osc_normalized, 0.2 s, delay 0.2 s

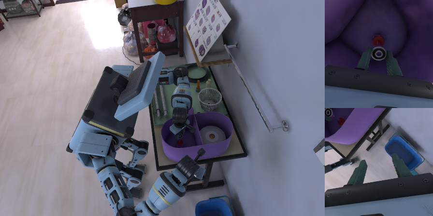R 524 -257 967, 12 35 -93, 95 -32 0, 60. L 433 2 845, -1 -1 -100, -65 -76 1, 34. Base. Camera 511 -683 1959, -15 62 -77, 99 14 -7

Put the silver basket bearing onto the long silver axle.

[0.000, 0.000, 0.000, 0.000, 0.000, 0.000, -0.09, 0.000, 0.000, -0.032, 0.000, 0.000, 0.000, 0.56, 0.000, 0.000, 0.000]
